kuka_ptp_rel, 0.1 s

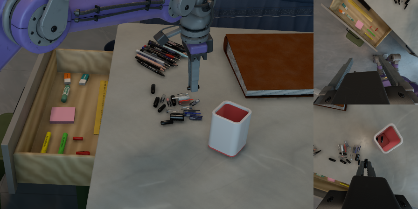R joints -2 44 86 0 69 33, 669 -153 315, 12 1 -99, -52 -85 -7, 9. L joints 11 -5 74 3 76 -11, 400 248 533, 0 0 -100, 0 -100 0, 80. Torso joints 21. Camera -150 -820 979, 59 57 -57, 72 -70 5

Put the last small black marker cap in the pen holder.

R: PTP_REL {A1 1.75, A2 1.99, A3 -2.22, A4 0.38, A5 -0.07, A6 -2.89}
R: GRIP(6.5)
